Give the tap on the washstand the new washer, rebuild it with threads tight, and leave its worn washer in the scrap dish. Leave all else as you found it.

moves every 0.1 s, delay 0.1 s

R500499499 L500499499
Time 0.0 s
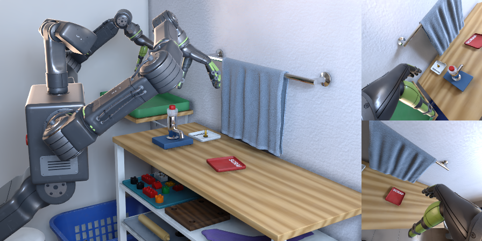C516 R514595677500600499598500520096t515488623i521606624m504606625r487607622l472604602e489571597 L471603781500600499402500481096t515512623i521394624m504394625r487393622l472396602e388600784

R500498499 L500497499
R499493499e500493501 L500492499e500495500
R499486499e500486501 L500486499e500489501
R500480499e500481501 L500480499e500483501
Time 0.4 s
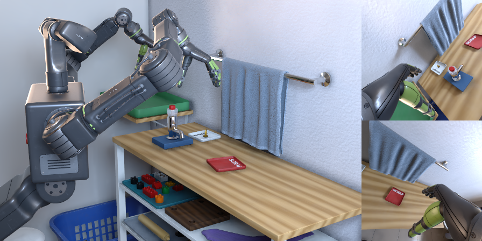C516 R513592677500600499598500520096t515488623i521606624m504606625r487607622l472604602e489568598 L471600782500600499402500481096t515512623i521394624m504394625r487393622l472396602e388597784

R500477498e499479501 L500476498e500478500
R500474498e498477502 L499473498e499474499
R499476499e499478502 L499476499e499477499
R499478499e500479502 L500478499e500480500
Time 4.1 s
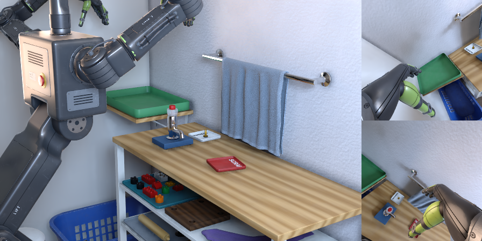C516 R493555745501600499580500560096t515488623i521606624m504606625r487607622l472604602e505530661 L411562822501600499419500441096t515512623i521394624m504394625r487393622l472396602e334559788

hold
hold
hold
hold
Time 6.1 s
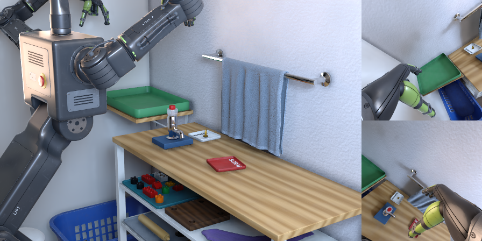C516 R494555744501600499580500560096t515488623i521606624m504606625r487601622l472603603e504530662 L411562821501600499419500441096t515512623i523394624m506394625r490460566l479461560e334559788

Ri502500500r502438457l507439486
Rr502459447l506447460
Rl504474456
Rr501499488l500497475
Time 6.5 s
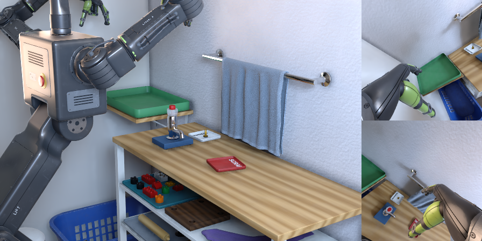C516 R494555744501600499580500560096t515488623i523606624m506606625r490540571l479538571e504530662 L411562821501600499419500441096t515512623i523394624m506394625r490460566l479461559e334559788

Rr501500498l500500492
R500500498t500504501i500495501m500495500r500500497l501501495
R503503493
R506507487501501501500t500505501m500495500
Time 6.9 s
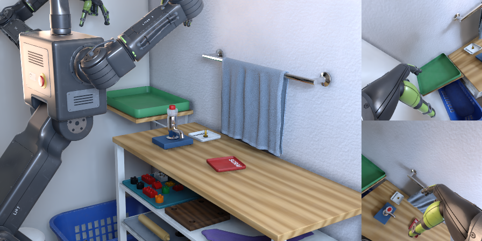C516 R494556743501600499580500560096t515491624i523601625m506602625r490540567l479539561e505530661 L411562821501600499419500441096t515512623i523394624m506394625r490460566l479461559e334559788

R509512481501503501500t500507501i500497500m500499500r500500499l500500499
R512515477500503500500t500501500i501500500m500499500
R515519471500504500500
R517523467500504500500
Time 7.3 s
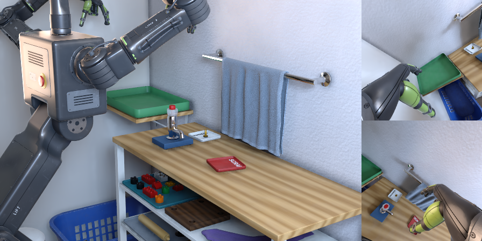C516 R499562734500600500583500556091t515494624i524600625m506601625r490540566l479539560e511535652 L411562821501600499419500441096t515512623i523394624m506394625r490460566l479461559e334559788

R520527463500504500500
R521528460499505501500
R521529459499506500500
R521529459500505500500
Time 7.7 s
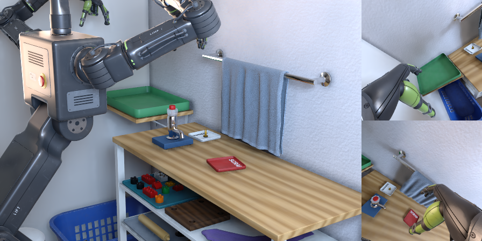C516 R509575718500600500587500549092t515493624i524601625m506601625r490540566l479539560e517543636 L411562821501600499419500441096t515512623i523394624m506394625r490460566l479461559e334559788

R522529459500505500500
R522528459499505500500
R521528460499505500500
R521529460500505500500
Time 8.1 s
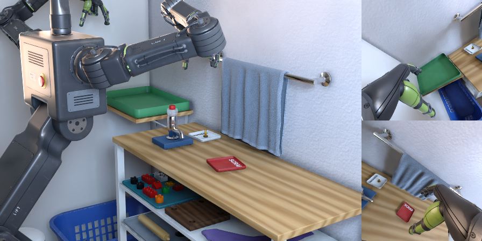C516 R519588701500600500590500543092t515493624i524601625m506601625r490540566l479539560e518554617 L411562821501600499419500441096t515512623i523394624m506394625r490460566l479461559e334559788

R522529459500505500500e490522456
R522529459500505500500e486520458
R522529460500505500500
R521529460500505500500
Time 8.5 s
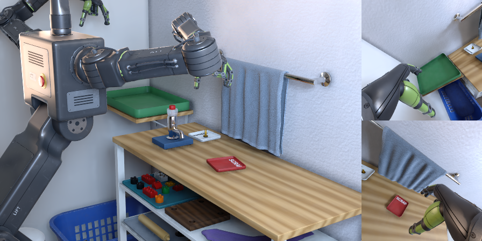C516 R529601684500600500593500536092t515493624i524601625m506601625r490540566l479539560e513564598 L411562821501600499419500441096t515512623i523394624m506394625r490460566l479461559e334559788

R520527462500505500500
R519524465500505500500
R516521471500504500500
R513517476500503500500
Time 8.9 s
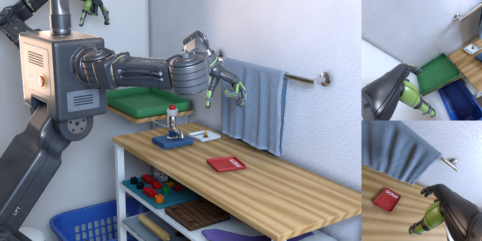C516 R537612669499600500596500529092t515493624i524601625m506601625r490540566l479539560e504571585 L411562821501600499419500441096t515512623i523394624m506394625r490460566l479461559e334559788

R510513481500503499500
R507509487
R504505493500501500500
hold
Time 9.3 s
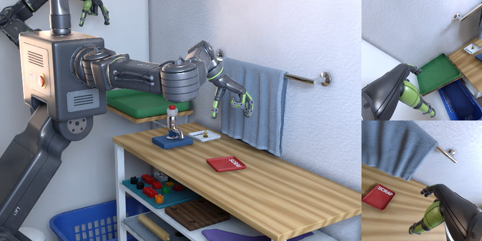C516 R541616663500600501596500526092t515493624i524601625m506601625r490540566l479539560e501574581 L411562821501600499419500441096t515512623i523394624m506394625r490460566l479461559e334559788

hold
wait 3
R500498500
hold
R500499499
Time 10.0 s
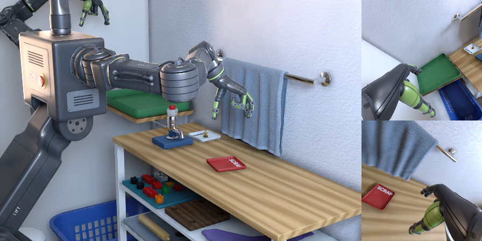C516 R541616663500600500596500526092t515493624i524601625m506601625r490540566l479539560e501574581 L411562821501600499419500441096t515512623i523394624m506394625r490460566l479461559e334559788

hold
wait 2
L500500500
L500503500499501500500
L501506501498502499500
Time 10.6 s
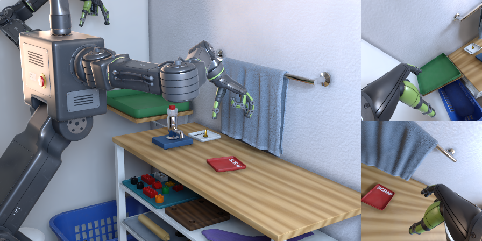C516 R541616663500600500596500526092t515493624i524601625m506601625r490540566l479539560e500574581 L411563821501600499419500442096t515512623i523394624m506394625r490460566l479461559e334560788

L501510501498503499500
L502513501497504498500e498511501
L504516501496505498500e498512501
L507519500496506497500e502516504
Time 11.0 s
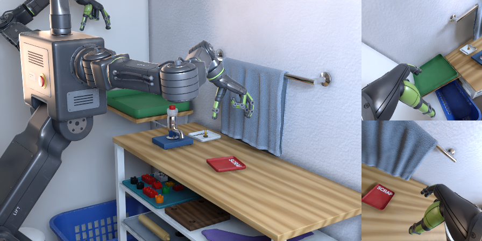C516 R541616663500600500596500526092t515493624i524601625m506601625r490540566l479539560e500573581 L412568822503600494416500446096t515512623i523394624m506394625r490460566l479461559e334564789

L510523498496507497500e503520505
L513524496495509497500
R500499500 L518525494495511496500e507522505
L522527492495512495500e511526509
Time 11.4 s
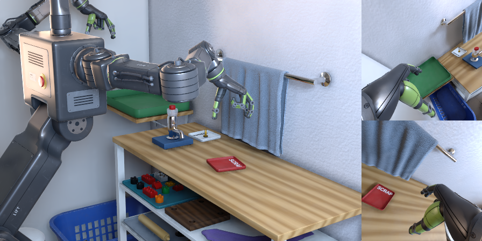C516 R541616663500600500596500526092t515493624i524601625m506601625r490540566l479539560e500573581 L418579820507599486409501458096t515512623i523394624m506394625r490460566l479461559e336573792

L528527488495514495500e515526510
L533525483495516495500e519523510
L536522478496517494500e522520510
L540521474497518494500e526520510
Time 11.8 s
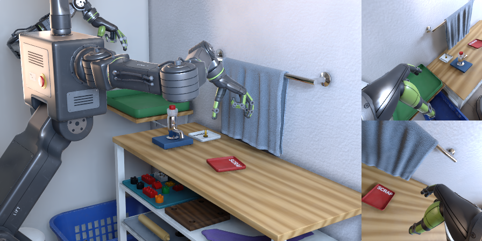C516 R541616663500600500596500526092t515493624i524601625m506601625r490540566l479539560e501574581 L432590813511597477402506480096t515512623i523394624m506394625r490460566l479461559e344584796

L543519469498520494500e528515510
L544516465499521494500e531511510
L543512461500521495500e535507510
L542510457501521495500e536504509
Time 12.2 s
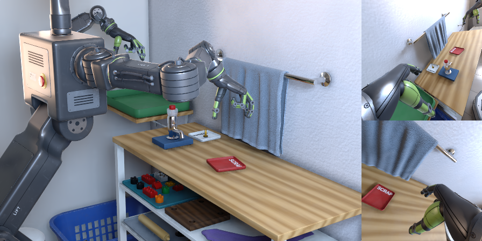C516 R541616663500600500596500526092t515493624i524601625m506601625r490540566l479539560e501574581 L451597798510596472402514511096t515512623i523394624m506394625r490460566l479461559e358589800

L540507455502521495500e537498508
L536506454504521496500e537496506
L531505454505521497500e536491505
L527506455505520497500e536488503
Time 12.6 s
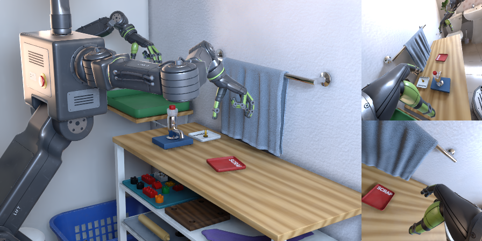C516 R541616663500600500596500526092t515493624i524601625m506601625r490540566l479539560e501573581 L468600779507597475411517543096t515512623i523394624m506394625r490460566l479461559e375587804

L522506458506518498500e532484502
L518505460507517498500e531483500
L514506464507516498500e528482499
L511506469507515499500e526480498
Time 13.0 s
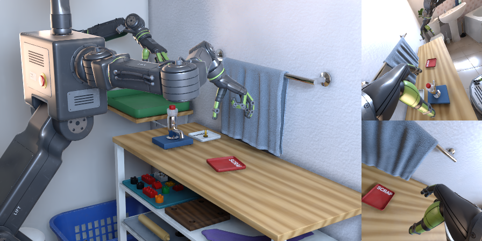C516 R541616663500600501596500526092t515493624i524601625m506601625r490540566l479539560e500573581 L476603762503599484426513566096t515512623i523394624m506394625r490460566l479461559e388580804

L508507475507513500500e523481497
Re500497500 L506506479507511500500e520482496
L504506483507509500500e516483496
L501506487506507500500e513487496
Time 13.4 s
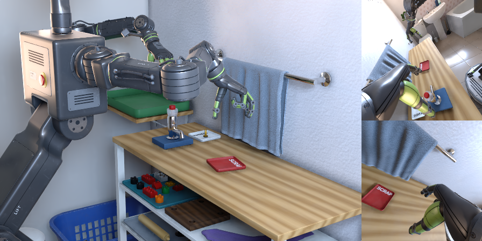C516 R541616663500600500596500526092t515493624i524601625m506601625r490540566l479539560e500573581 L480607753500600494439505579096t515512623i523394624m506394625r490460566l479461559e398572802

L500503490504506500500e509490497
L500503493503505500500e508491497
L500502496502503500500e505493498
L499501499501501500500
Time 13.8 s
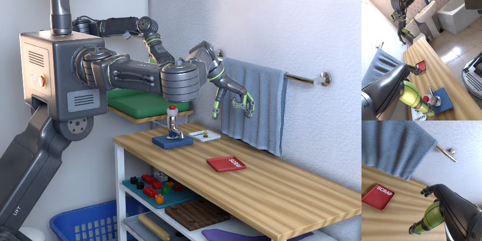C516 R541616663500600501596500526092t515493624i524601625m506601625r490540566l479539560e500574581 L480609749500600500445500583096t515512623i523394624m506394625r490460566l479461559e401568801

L499499500
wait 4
L498499500
L497498500
hold
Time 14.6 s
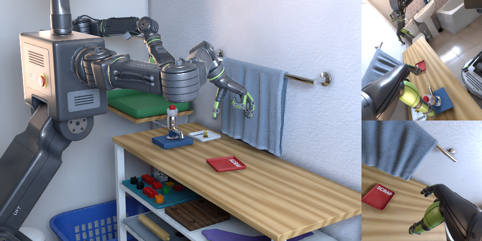C516 R541616663500600501596500526092t515493624i524601625m506601625r490540566l479539560e500573581 L480609749500600500445500583096t515512623i523394624m506394625r490460566l479461559e401567801

hold
hold
L502503503500508500500t500491501i500513501m500509500
L506508505500517500500t500488501i500515501m500512500
L510513508500525500500t500486501i501513500m500512500
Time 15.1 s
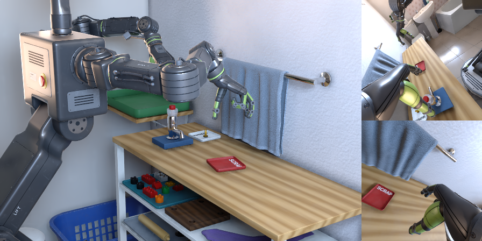C516 R541616663500600501596500526092t515493624i524601625m506601625r490540566l479539560e500573581 L481610750500600500452500588091t515507624i523403626m506399625r490460566l479461559e404570800

L513515510500532500500t500488500i501511500m500512500
L515518511501539500500t500487500i500512500m500512500e543513480
L517521512501543500500t500488500i500512500m500512500e549510473
L514525510500540500500t500488500i500512500m500512500e544509471
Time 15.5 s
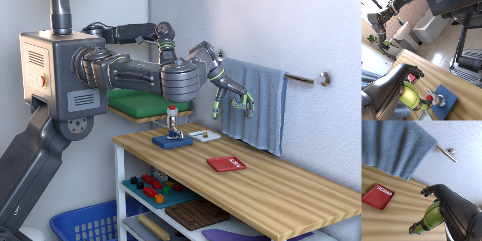C516 R541616663500600500596500526092t515493624i524601625m506601625r490540566l479539560e500573581 L487617755500600500501500600059t515491624i524419625m506415625r490460566l479461559e422575792

L509528507500533500500t500490500i500505500m500511500
L503526504501523500500t500497500i500504500m500505500
L499522502501514500500t500498500m501504500
L498516501501507499500i500502500
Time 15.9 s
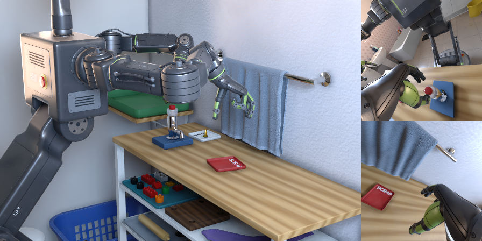C516 R541616663500600501596500526092t515493624i524601625m506601625r490540566l479539560e500574581 L491629757500600500543500590039t515481624i524427625m506426625r490460566l479461559e432580784

L499510501500504499500t501489498i499506499m500506498r500499498l500500499
L499504500500502500500t500496499i500502499m500502499r500499500l500501500
L499500500t499500500i500499500m500499500l500500501
Lt499504501l500500501
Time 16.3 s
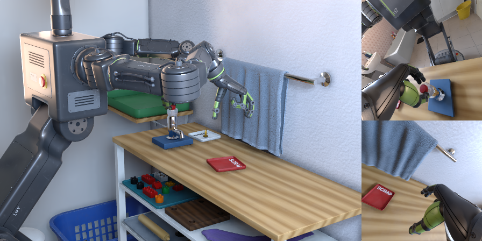C516 R541616663500600500596500526092t515493624i524601625m506601625r490540566l479539560e501574581 L491633757500600500548500588029t516475623i523431625m506430624r490460565l479461559e433582783

hold
Lt500496500i500504500m500504500
Lt500495500
Lt500495500i500504500m500504500
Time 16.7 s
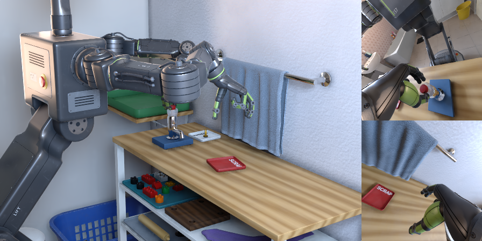C516 R541616663500600501596500526092t515493624i524601625m506601625r490540566l479539560e500574581 L491633757500600500548500588028t515475624i524432625m507431625r490459566l479461560e433582783

Lt500496500i500504500m500504500
Lt500501500i500504500m500504500
Li500504500m500504500
Li500504500m500504500
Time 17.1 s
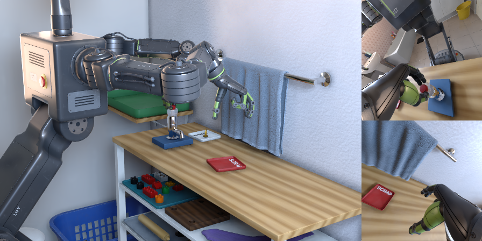C516 R541616663500600500596500526092t515493624i524601625m506601625r490540566l479539560e500574581 L491633757500600500548500588023t515475624i524437625m506436625r490459566l479461560e433582783

Li500504500m500504500
Li500505500m500504500
Li500505500m500504500
Li500505500m500499500
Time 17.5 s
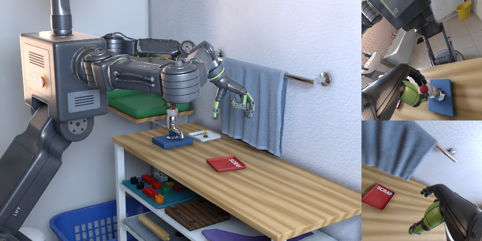C516 R541616663500600501596500526092t515493624i524601625m506601625r490540566l479539560e500574581 L491633757500600500548500588020t515475624i524442625m507440625r490459566l479461560e433582783

hold
Lt501491498i499503498m499504498l500500499
Lt501484496i498506497m499508497r500500497l501500497
L499499500500496500500t501490498i499504498m500506498
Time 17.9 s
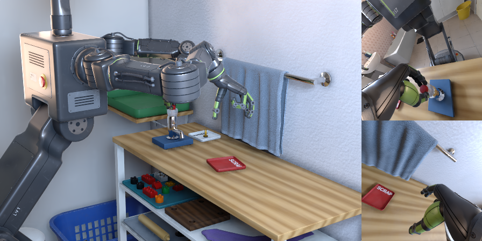C516 R541616663500600501596500526092t515493624i524601625m506601625r490540566l479539560e501574581 L491633757500600500548500588016t515473624i524443625m506440625r490459565l479461559e433582783

L500499501500476499500t500489498i499505498m500506498r500500497l501499497
L501500501500454499500t501487497i499506498m500507498r500500497l501500497e465501528
L501500502500443499500t502485496i498507497m499509496l500500498
L501500503500445499500t505484496i498509497m499511496r500500497l500500498
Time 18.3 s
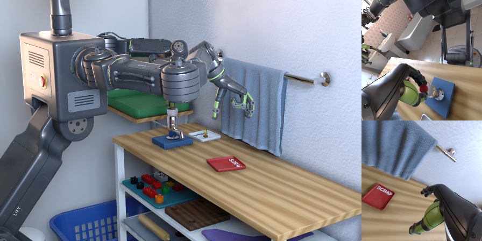C516 R541616663500600501596500526092t515493624i524601625m506601625r490540566l479539560e501573581 L492633757499600500494499600015t511471624i524443625m506439626r490460561l479461555e421582793

L501500503500465499500t507483495i498510496m499513494r500500497l500500498
L501500503500487499500t506482495i498511496l500499498
Lr499499498l500499498
Lt501483495
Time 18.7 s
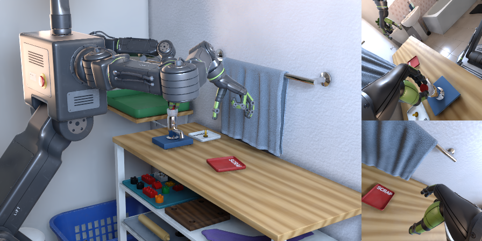C516 R541616663500600501596500526092t515493624i524601625m506601625r490540566l479539560e501574581 L492633757500600500464500593014t517471624i525442625m506440625r490459558l479460553e414582796

L499500503500496499500e497496502
L499500503500478499500t499485496i497510497m500510496r500499499l500499499e484491508
L499499503501460500500t499486496i497509497m500509496e475482512
Re500500500 L499499503501457499500t499487496i497510496r500499499
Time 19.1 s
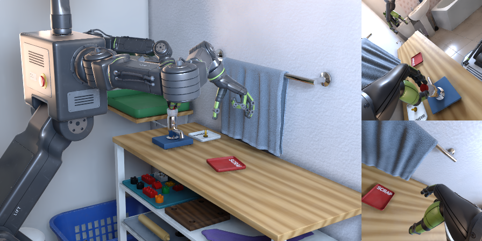C516 R541616663500600501596500526092t515493624i524601625m506601625r490540566l479539560e501574581 L492633757499600500437500578015t516471624i525442626m506440625r490458557l478459551e408578799

L499499503500461499500t499488496i497510496m500509496r500499499
L499499503500464499500t499489497
L498499503500465499500r500499499e495489501
L498499502500466500500i498509497e498499501
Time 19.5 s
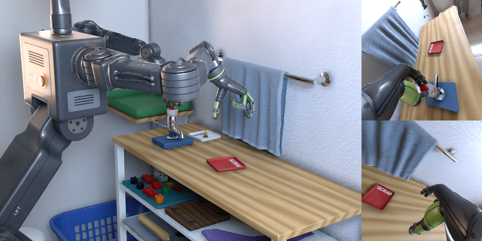C516 R541616663500600501596500526092t515493624i524601625m506601625r490540566l479539560e501573581 L492633757500600500406500533015t515471624i524442625m506440625r490457556l478459551e403571801

L498499502501466500500
L498499502501462500500
L497499502501457500500
L497499502501453500500e530502487
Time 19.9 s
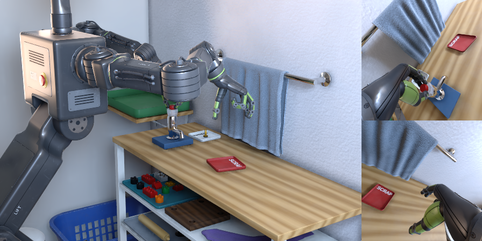C516 R541616663500600500596500526092t515493624i524601625m506601625r490540566l479539560e501573581 L493633757500600499402500478015t515471624i525442626m506439626r490457556l478459551e408572799

L498499501501449500500
L498498501501447500500e540502479
L497498501501447500500t500490497
L497498500501447500500i497508497e540504472
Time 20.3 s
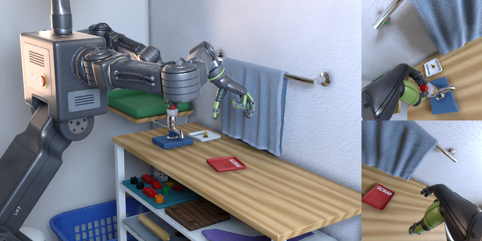C516 R541617663500600500596500526092t515493624i524601625m506601625r490540566l479539560e501574581 L493633758500600499445499417015t515471624i525442626m506439626r490457556l478459551e424574791

L497499499501448500500e539490468
L497499499501448500500t501489497e535477466
L497498499500448501500e531475465
L497497499500461501500e521481473
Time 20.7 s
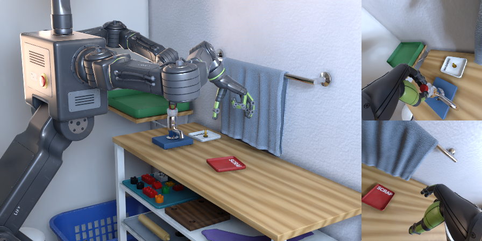C516 R541616663500600500596500526092t515493624i524601625m506601625r490540566l479539560e500574581 L492633758500600500519500402016t515471624i524442626m506440625r490457556l478459551e438567778

L498498499500482500500
L498498498500496500500
hold
Lt500490498m500508496
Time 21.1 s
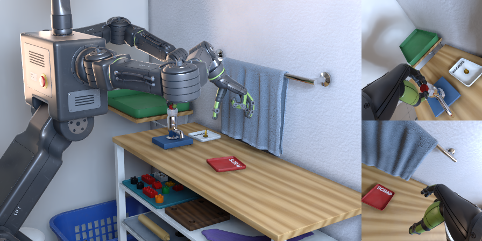C516 R541616663500600500596500526092t515493624i524601625m506601625r490540566l479539560e500574581 L492633758500600500535500406016t515472624i524442626m506440625r490457556l478459551e440565775

Lt500495499i499504499m500504498
Lt500501500i500499500m500499500
Lt500502500i500498500m500498500
Lt500505500i500496500m500496500
Lt500507500i500489499m500491499r500502502l500501502
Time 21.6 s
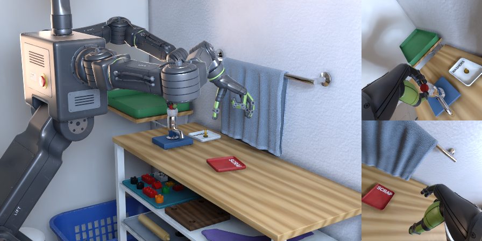C516 R541616663500600501596500526092t515493624i524601625m506601625r490540566l479539560e500574581 L492633758500600500535500406022t515474624i525438626m506436626r490457556l478459551e441565775

Lt500503500i500489499m500491499r500501504l500501503
L499499501i499493499m500495500r500503505l501503504
Li499499500r500501506l501501505
L499499501500515500500m500501500r500500504
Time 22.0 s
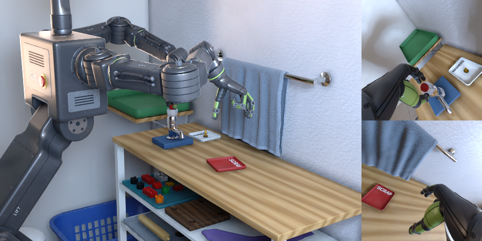C516 R541616663500600501596500526092t515493624i524601625m506601625r490540566l479539560e501574581 L492633758500600500535500406034t515477624i524428625m506428625r490460561l479461556e441565775

L499499501500539500500r500499503l500500503
L499499501500554500500i500501500r500500502e475484523
L499499501500557500500r500500502l500500502
L499499500500557500500
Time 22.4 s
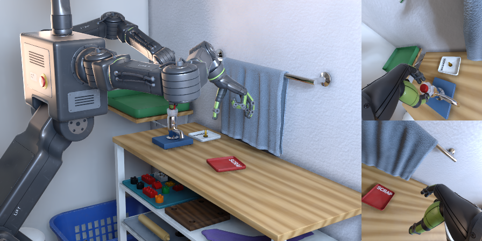C516 R541616663500600501596500526092t515493624i524601625m506601625r490540566l479539560e501574581 L493633758500600500466500406033t515477624i524429625m506429625r490459565l478461559e431559784

L498500500500558500500r500500501e460495529
L498499500500558500500
L498499500500556501500e461500522
L499499501500549500500
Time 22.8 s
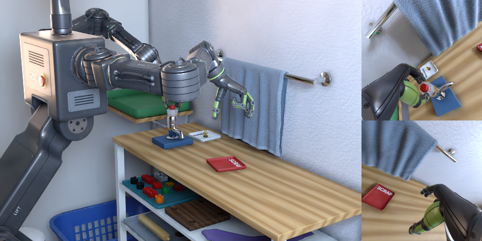C516 R541616663500600501596500526092t515493624i524601625m506601625r490540566l479539560e501573581 L492633758499600501406499465033t515477624i524430625m506429625r490459566l478461560e413558795

L499499501499539499500e480493507
L499499501499532500500
L499498502500529500500
L500499502500529500500
